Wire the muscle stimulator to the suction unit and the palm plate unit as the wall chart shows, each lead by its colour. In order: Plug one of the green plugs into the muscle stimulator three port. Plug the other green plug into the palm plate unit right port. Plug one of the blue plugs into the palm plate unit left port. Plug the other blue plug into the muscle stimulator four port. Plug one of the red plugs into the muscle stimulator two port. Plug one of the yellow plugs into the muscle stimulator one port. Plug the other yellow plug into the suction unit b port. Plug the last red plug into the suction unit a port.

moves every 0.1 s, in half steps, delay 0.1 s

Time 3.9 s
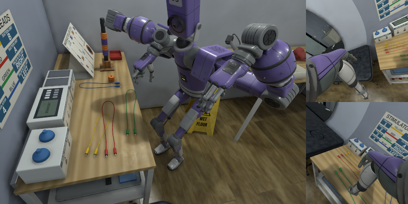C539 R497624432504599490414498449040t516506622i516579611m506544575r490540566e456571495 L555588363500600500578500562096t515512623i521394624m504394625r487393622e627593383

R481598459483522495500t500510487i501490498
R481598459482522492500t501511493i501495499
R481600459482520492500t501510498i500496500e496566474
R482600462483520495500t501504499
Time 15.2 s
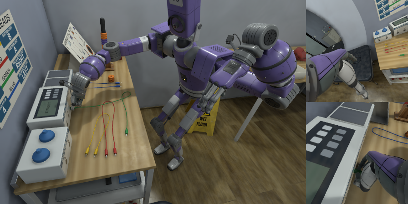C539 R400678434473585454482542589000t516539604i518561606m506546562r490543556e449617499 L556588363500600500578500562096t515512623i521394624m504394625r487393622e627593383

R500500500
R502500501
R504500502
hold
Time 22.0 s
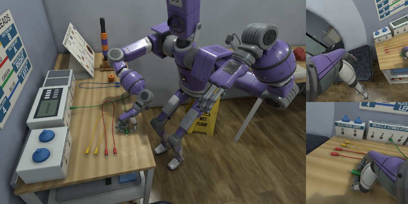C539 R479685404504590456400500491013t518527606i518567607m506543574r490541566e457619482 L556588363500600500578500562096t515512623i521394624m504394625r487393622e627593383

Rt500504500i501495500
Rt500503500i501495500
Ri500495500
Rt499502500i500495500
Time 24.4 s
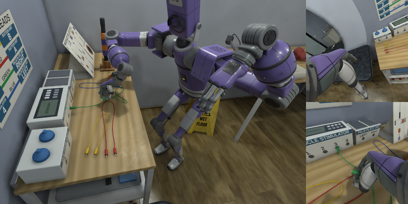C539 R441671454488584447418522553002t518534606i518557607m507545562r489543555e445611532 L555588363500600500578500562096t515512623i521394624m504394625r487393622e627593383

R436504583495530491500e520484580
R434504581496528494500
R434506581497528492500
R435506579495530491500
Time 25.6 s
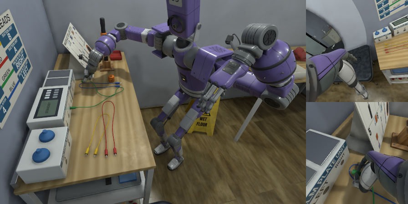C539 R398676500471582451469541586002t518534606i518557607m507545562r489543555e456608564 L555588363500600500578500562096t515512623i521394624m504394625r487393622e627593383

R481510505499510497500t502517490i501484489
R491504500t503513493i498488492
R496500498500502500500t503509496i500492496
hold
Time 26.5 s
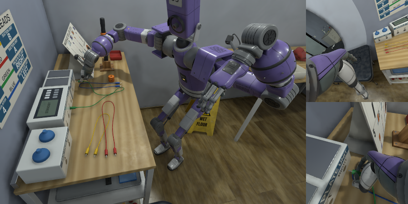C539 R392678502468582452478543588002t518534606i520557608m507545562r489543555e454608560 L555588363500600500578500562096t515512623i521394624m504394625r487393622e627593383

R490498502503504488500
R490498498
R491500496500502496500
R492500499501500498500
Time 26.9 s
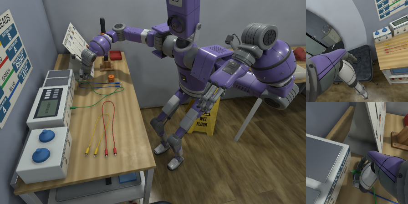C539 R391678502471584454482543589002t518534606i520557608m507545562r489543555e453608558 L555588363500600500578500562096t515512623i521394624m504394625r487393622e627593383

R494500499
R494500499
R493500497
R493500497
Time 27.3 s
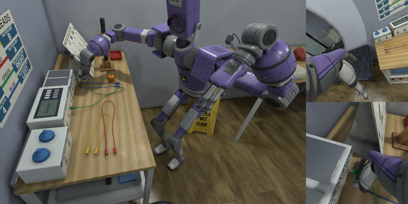C539 R389678502472584454483542589002t518534606i520557608m507545562r489543555e452608557 L555588363500600500578500562096t515512623i521394624m504394625r487393622e627593383

R492500499
R494500499
R494500498t503510495i501490495
Rt503512493i501488493
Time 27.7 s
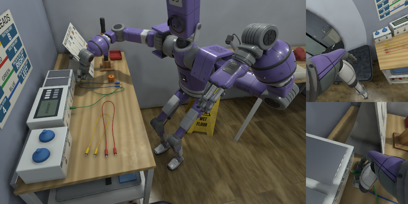C539 R388678501472584454483542589002t518534606i520557608m507545562r489543555e452608556 L556588363500600500578500562096t515512623i521394624m504394625r487393622e627593383

Rt504515492i502487492
R496498498t503516491i501484490
Rt504518489i502483488
Rt504520487i504482488
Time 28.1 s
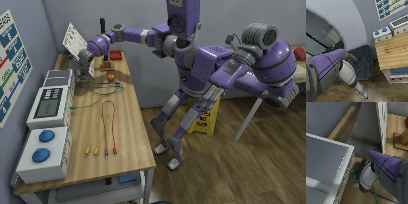C539 R387678501472584454482543589002t518534606i519557607m507545562r489543555e451608556 L556588363500600500578500562096t515512623i521394624m504394625r487393622e627593383

hold
Rt504520488
hold
hold
R492500499
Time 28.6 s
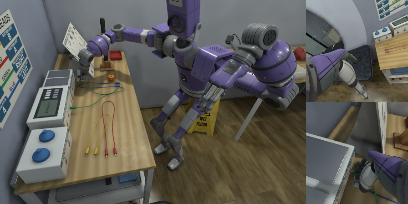C539 R387678501472584454482542589001t518534606i519557607m507545562r489543555e451608556 L556588363500600500578500562096t515512623i521394624m504394625r487393622e627593383

R488500497
R485500494
R483498493
R482496492
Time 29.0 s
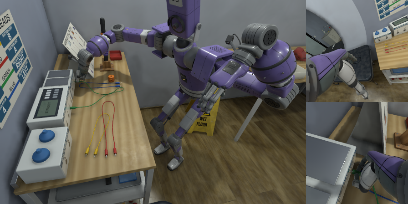C539 R386678500472585454483542589001t518535606i519557607m507545562r489543555e451608554 L556588363500600500578500562096t515512623i521394624m504394625r487393622e627593383

R480496491
hold
Rt502519488
R493498497
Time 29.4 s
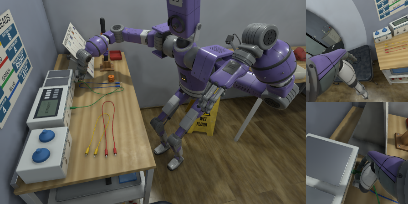C539 R385678500472585455483542589001t517535605i519557607m507545562r489543555e450608553 L556588363500600500578500562096t515512623i521394624m504394625r487393622e627593383

R496500498
R500500500
R504500502
R504500502
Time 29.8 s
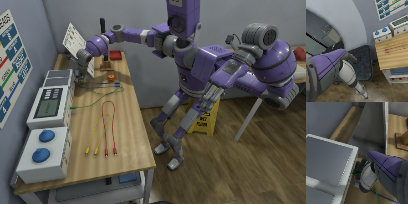C539 R385678500472584454483542589001t517535606i519557608m507545562r489543555e451608554 L556588363500600500578500562096t515512623i521394624m504394625r487393622e627593383

Rt503518489i504483488
Rt502513492i503487492
Rt502513493i503488493
Rt502515491i503486491
Rt502517490i504484490
Rt502519488i504483488
Rt502520487i504482487
Rt502515491i503486491
Rt501505497i501495497
Rt500499500i499500500
Rt500498500i500501500
Rt500498500i500501500
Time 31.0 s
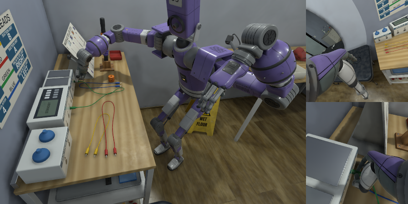C539 R385678500472584454482542589003t518533606i518558608m507545562r489543555e451608554 L555588363500600500578500562096t515512623i521394624m504394625r487393622e627593383

Rt500498500i500502500
Rt499495501i499507500m500499502r500499502
Rt499492501i499509499m500499506r500499505
Rt499495500i499506500m500498507
Rt500499499m500499507r501499505
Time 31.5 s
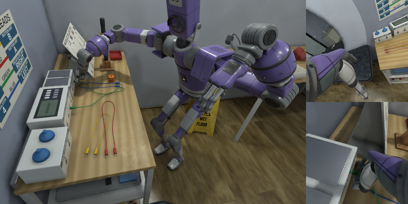C539 R385678500472584454483542589012t518527607i518565608m507544565r489542557e451608554 L555588363500600500578500562096t515512623i521394624m504394625r487393622e627593383

R499498502m500500506r501499505
R505488504r500499505
R510470507t500501500r500499503
R524444500r500499502
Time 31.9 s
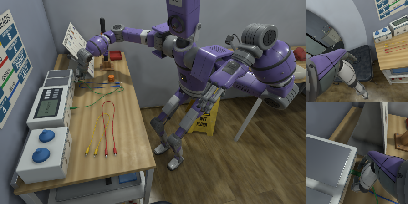C539 R386677501472584454483542589014t518526606i517567608m507543573r490541564e451608555 L555588363500600500578500562096t515512623i521394624m504394625r487393622e627593383

R537422490
R544418473
R548422460m500500501
R550430445
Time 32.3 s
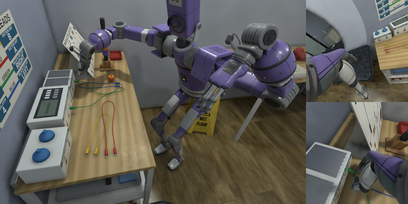C539 R391664500472584454482543589014t518527606i517567608m507543574r490540566e453604559 L555588363500600500578500562096t515512623i521394624m504394625r487393622e627593383

R553434438e486476472
R556436437e486476468
R551444452e489480476
R527474503e504490511
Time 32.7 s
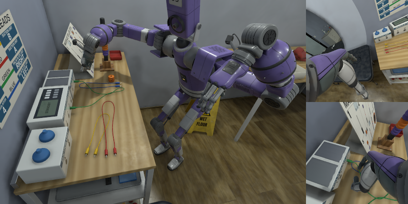C539 R403649489472584454482542589013t518527606i517567608m507543574r490540566e451600554 L555588363500600500578500562096t515512623i521394624m504394625r487393622e627592383

R499508556
R478532586
R469540591
R469540591
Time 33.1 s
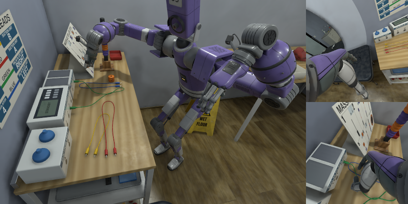C539 R406646492472584454483542589013t518527606i517567608m507543574r490540566e454600561 L555588363500600500578500562096t515512623i521394624m504394625r487393622e627593383

R474532585
R490508568
R508480543
R514470517
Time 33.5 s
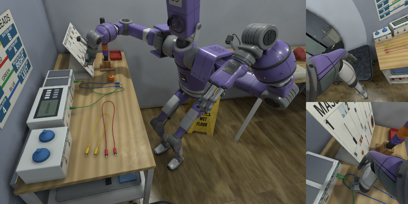C539 R400653511472584454483543589013t518527606i517567608m507543575r490540566e462603572 L555588363500600500578500562096t515512623i521394624m504394625r487393622e627593383

R513476501
R507488499
hold
hold
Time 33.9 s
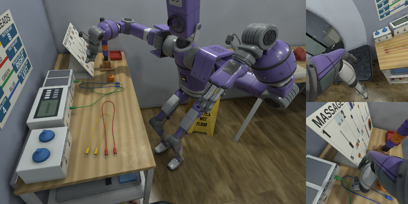C539 R403648514472584454482543589013t518527606i517567608m507543575r490540566e464602574 L556588363500600500578500562096t515512623i521394624m504394625r487393622e627593383

hold
B500501500
B502505500
R501498498 B505510500
B507515500
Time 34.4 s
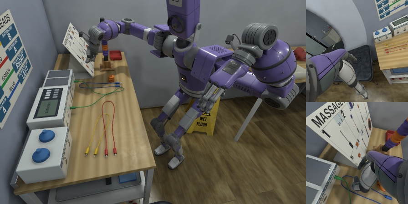C539 R403648514472584454482543589013t518527606i517567608m507543575r490540566e464602574 L556588363500600500578500562096t515512623i521394624m504394625r487393622e627593383

B509520500
B511524500
R500500500 B513528500
B514531500
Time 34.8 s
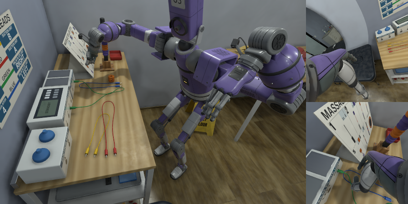C539 R405648505472584454482543589013t518527606i517567608m507543575r490540566e466602565 L558588354500600500578500562096t515512623i521394624m504394625r487393622e629593374

B515534500
B516536499
B517538499
B517537500
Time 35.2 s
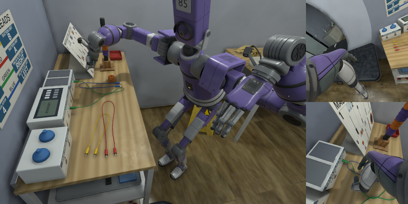C539 R409648490472584454483543589013t518527606i517567608m507543575r490540566e470602550 L562588339500600500579500562096t515512623i521394624m504394625r487393622e633593359

B516536500
B516535500
B515533500
B514530500
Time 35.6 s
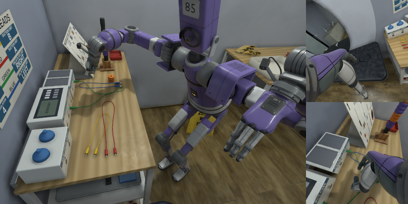C539 R413648473472584454483542589013t518527606i517567608m507543575r490540566e474602533 L566588322500600500579500562096t515512623i521394624m504394625r487393622e637593342

B512526500
B510522500
B508519500
B506514500
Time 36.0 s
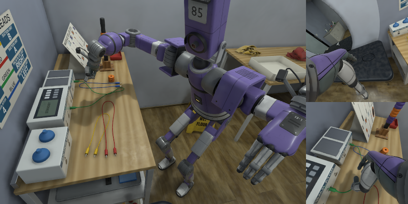C539 R416648462472584454483542589013t518527606i517567608m507543575r490540566e477602521 L568588310500600500579500562096t515512623i521394624m504394625r487393622e640593329

B504508500
hold
hold
hold
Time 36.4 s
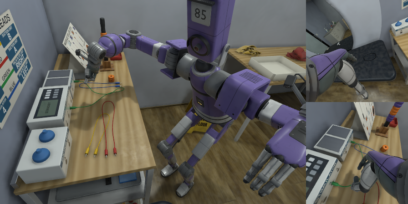C539 R417648456472584454483542589013t518527606i517567608m507543575r490540566e478602516 L570588304500600500579500562096t515512623i521394624m504394625r487393622e641593325

hold
hold
hold
hold
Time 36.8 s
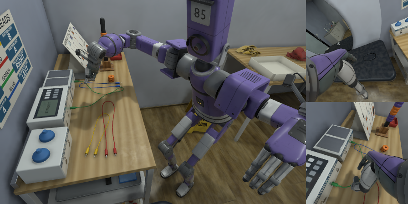C539 R417648457472584454483542589013t518527606i517567608m507543575r490540566e478602516 L570588305500600500579500562096t515512623i521394624m504394625r487393622e641593325

R503500503501506498500t500502500i500497500
R505502509499514497500t500504499i501496498m500500499r500500499
R509504515498526495500t500502500i500498500m499500500r500501500
R514506523499534493500t500503499i501496499m500500499r500500499
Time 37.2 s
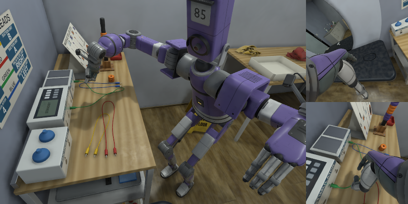C539 R418648458470585456490543590010t518529606i518564607m506543574r490540566e478602516 L570588305500600500579500562096t515512623i521394624m504394625r487393622e641593325

R515506526498536490500t500507497i501492497m500500497r500500497
R515506526498538490500t500499500i500501500m500500501r500500501
R515506526498538490500
R516506524500538491500i499505502r500500502
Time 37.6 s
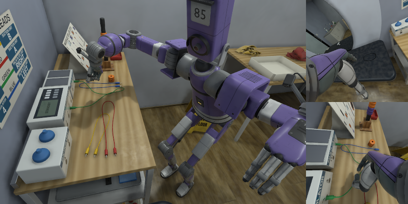C539 R421649464464586464518544588005t518532605i518562606m506543573r490540565e478602517 L570588305500600500579500562096t515512623i521394624m504394625r487393622e641593325

R516504524500538491500t500498501
R515506526498538490500
R513506525498536490500
R515506526498538490500
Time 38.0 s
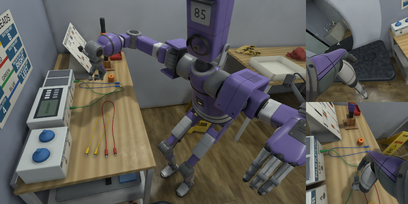C539 R424651470461588473544543578010t518529606i518565608m506543575r490540566e479603517 L570588305500600500579500562096t515512623i521394624m504394625r487393622e641593325

R513506525500536491500
R513506525500536491500
R513506525498538490500
R515504526497538492500
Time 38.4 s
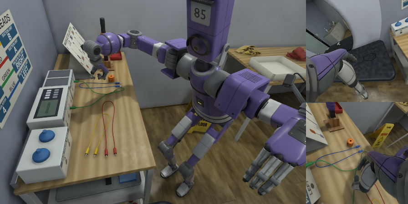C539 R427652476461591483567540562010t518529606i518565608m506543575r490540566e480603518 L570588305500600500579500562096t515512623i521394624m504394625r487393622e641593325

R515504526497536492500
R513506525498538490500
R513506525498538490500
R513506525500538491500
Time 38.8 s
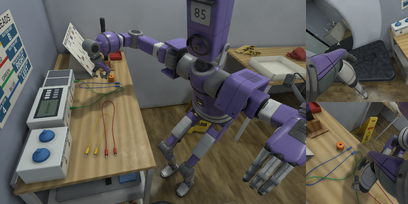C539 R430653481464593492584537539010t518529606i518565608m506543575r490540566e481603520 L570588305500600500579500562096t515512623i521394624m504394625r487393622e641593325

R513506525500536491500
R513506525498538490500
R513506525498538490500
R512506527498536490500
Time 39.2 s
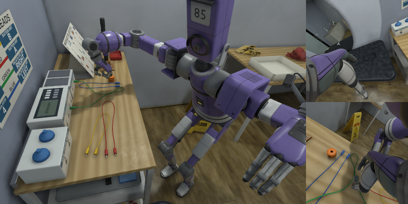C539 R433655487469595500594531514010t518529606i518565608m506543575r490540566e483603521 L570588305500600500579500562096t515512623i521394624m504394625r487393622e641593325

R512508527497536492500
R513508525499538493500
R513508525500538491500
R512508527498536490500
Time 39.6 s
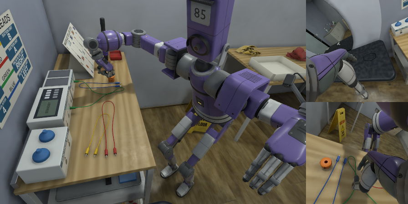C539 R436656493475597506596526490010t518529606i518565608m506543575r490540566e486603524 L570588305500600500579500562096t515512623i521394624m504394625r487393622e641593325

R512508527498538490500
R513508525497538492500e517508512 Le501500498
R513510525497538492500
R511510524497536492500
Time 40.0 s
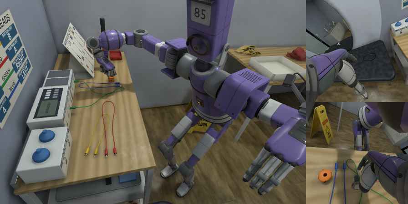C539 R439658499485598511590518459010t518529606i518565608m506543575r490540566e489604526 L570588305500600500579500562096t515512623i521394624m504394625r487393622e641593325

R512512527500536491500
R512512527500538491500
R510514526498538490500
R511514524497538492500
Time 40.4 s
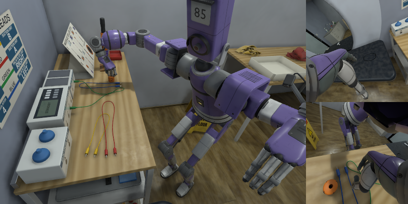C539 R442661505495599512576512436010t518529606i518565608m506543575r490540566e492604529 L570588305500600500579500562096t515512623i521394624m504394625r487393622e641593325

R511516524497538492500
R512518523498536490500
R510520522498536490500
R510522522499536493500
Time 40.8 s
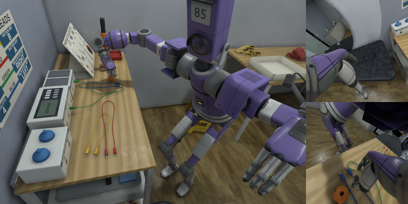C539 R445664510505599510556506417010t518529606i518565608m506543575r490540566e496604531 L570588305500600500579500562096t515512623i521394624m504394625r487393622e641593325

R509524519499538493500
R509524515497538492500
R506524511498536490500e512508507
R503522508500536491500
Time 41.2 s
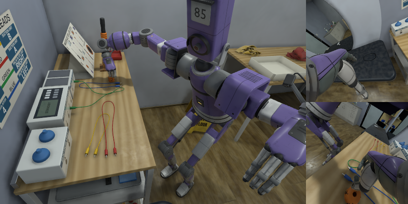C539 R447669513513599507533502406010t518529606i518565608m506543575r490540566e499604533 L570588305500600500579500562096t515512623i521394624m504394625r487393622e641593325

R500516504498528495500
R501510503499518497500
hold
R500502500500502500500
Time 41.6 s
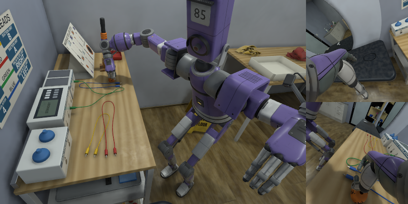C539 R448673514519598503513500401010t518529606i518565608m506543575r490540566e501605534 L570588305500600500579500562096t515512623i521394624m504394625r487393622e641593325

hold
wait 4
R504510500
R508520501
R512534503
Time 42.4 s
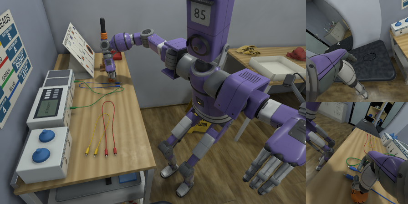C539 R448673514519598503513500401010t518529606i518565608m506543575r490540566e501605534 L570588305500600500579500562096t515512623i521394624m504394625r487393622e641593325

R514544504500502500500
R510546502
R506538502
R502526501
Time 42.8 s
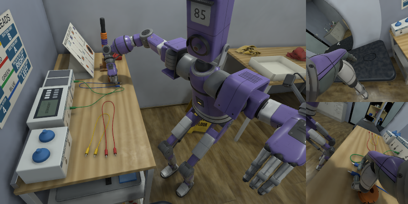C539 R451682515519598503512500401010t518529606i518565608m506543575r490540566e501606534 L570588305500600500579500562096t515512623i521394624m504394625r487393622e641593325

R502516501
R500508500
hold
Rm500501499
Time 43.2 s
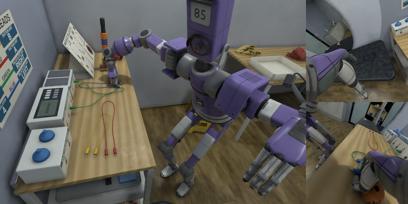C539 R451685515519598502512500401010t518529606i518565607m506543575r490540566e499606533 L570588305500600500579500562096t515512623i521394624m504394625r487393622e641593325

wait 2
Rt500505501i501496501
hold
Ri501495500
Ri500495500
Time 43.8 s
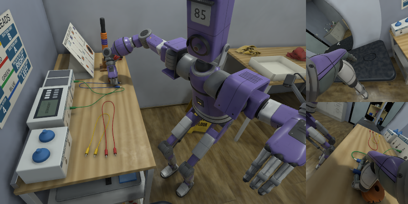C539 R451685515519598503512500401006t518532606i518562608m506544574r490540566e499606533 L570588305500600500579500562096t515512623i521394624m504394625r487393622e641593325

Ri500495500
Rt500501499i500497499
Rt501509495i502491494m500500498r500500497
Rt502517490i503485489m500500497
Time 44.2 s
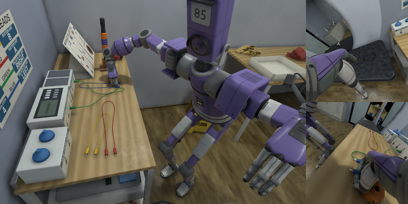C539 R451686515519598503512500401003t518533606i519558607m506544574r490540566e499606533 L570588305500600500579500562096t515512623i521394624m504394625r487393622e641593325

R500500500t502518489i503483489m500500497r500500497
R500494500t502519490i503482490m500500497r500500497
R500484500500498500500t502517492i502484492m500500497
R501474498501492503500t502512495i502487494m500500497r500500497e510500507
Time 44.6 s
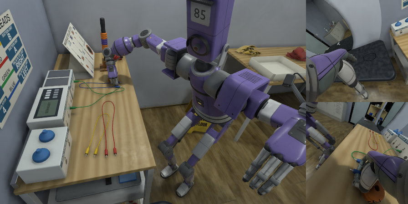C539 R451685515519598503512500401000t518535605i519557607m506544570r490540562e499606533 L570588305500600500579500562096t515512623i521394624m504394625r487393622e641593325

R501468498505482504500t501508497i501491496m500500497r500501497e513498506
R499464497509472508500i502492496m500500497e509498504
R498464495511466509500t501508496m500500497r500501497
R501466494510462511500m500500497
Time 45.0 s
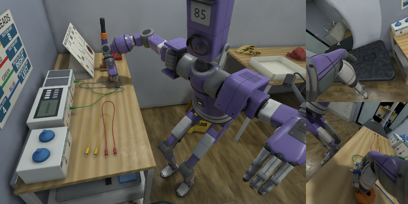C539 R450678515513599510527506404001t518535606i519558608m506544566r490541558e502606534 L570588305500600500579500562096t515512623i521394624m504394625r487393622e641593325

R500466496510464511500
R496466494510464511500i501491495m500501498r500501499
R495468491511464509500
R495470491511464509500
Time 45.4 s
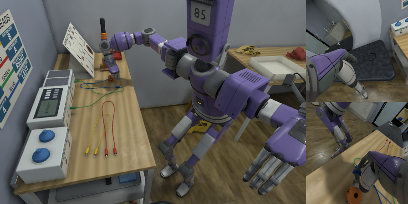C539 R450671514501598519551516416002t518534606i519558608m506545563r490542556e503604535 L570588305500600500579500562096t515512623i521394624m504394625r487393622e641593325

R491470490511464509500
R490472489511466509500
R485474485510466511500e491504496
R483478484510464511500e485508494
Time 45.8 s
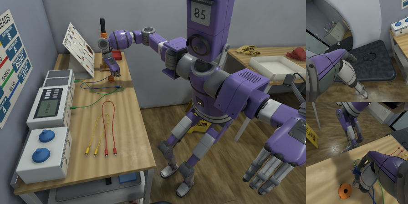C539 R447664512487596526569527433002t518534606i519558608m506545562r490543556e502603534 L570588305500600500579500562096t515512623i521394624m504394625r487393622e641593325

R479482482510464511500
R478488480511464509500
R478490480509464508500
R476492481509464508500
